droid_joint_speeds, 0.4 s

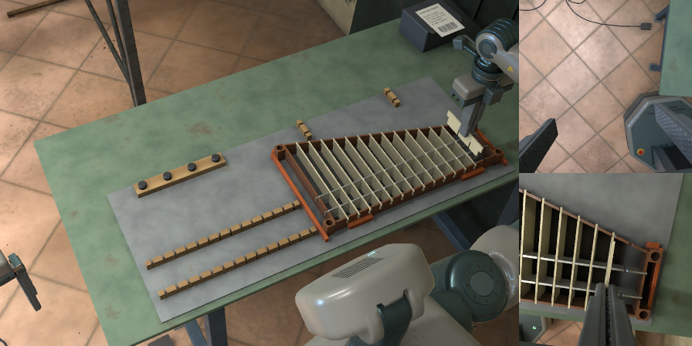R joints 114 97 -101 102 -90 103 17, 384 -672 104, 0 1 -100, -21 -98 -1, 2. L joints 129 60 -110 112 -67 97 -131, 505 363 239, 0 0 -100, 0 -100 0, 128. Torso joints 629. Base. Camera -139 324 1257, 49 -38 -79, -61 -79 0

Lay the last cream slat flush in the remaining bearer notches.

[0.03, 0.04, -0.14, -0.07, -0.04, -0.12, -0.10, 1.00, 0.00, 0.00, 0.00, 0.00, 0.00, 0.00, 0.00, 0.00, 0.001, 0.000, 0.000, 0.000]
